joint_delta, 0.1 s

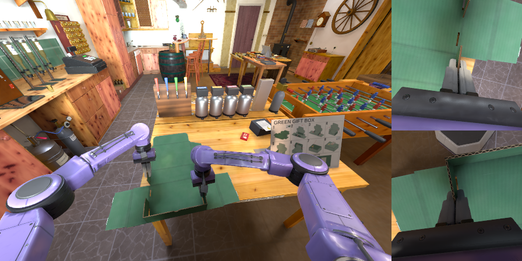R joints 79 39 90 108 -55 -110 103, 412 -105 48, -19 0 -98, -2 100 0, 6. L joints 87 21 83 59 -29 -127 85, 543 143 70, -42 2 -91, -1 100 2, 6. Torso joints 711. Base. Camera 133 -16 639, 77 -15 -62, -19 -98 0

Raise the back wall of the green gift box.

R502482505454505494473494 L510576523650340630495494 B500500500
